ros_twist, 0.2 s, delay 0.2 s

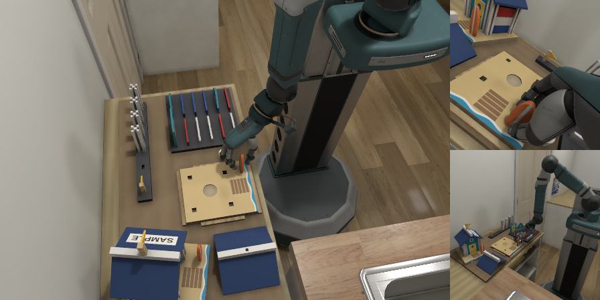R 252 -401 934, 24 1 -97, 8 -100 1, 23, tips 15 28 124, 21 66 125, 4 66 126. Base. Camera 733 -542 1741, -54 11 -83, 19 98 1

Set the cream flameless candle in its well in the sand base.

twist: {linear: {x: -0.011, y: -0.005, z: 0.130}, angular: {x: -0.03, y: 0.05, z: 0.04}}
gripper: {position: 0.024}
thumb: {thumb_x: 0.000, thumb_y: 0.000, thumb_z: 0.000}
index: {index_x: 0.000, index_y: 0.000, index_z: 0.000}
middle: {middle_x: 0.000, middle_y: 0.000, middle_z: 0.000}
cmd_vel: {linear: {x: 0.000, y: 0.000}, angular: {z: 0.00}}
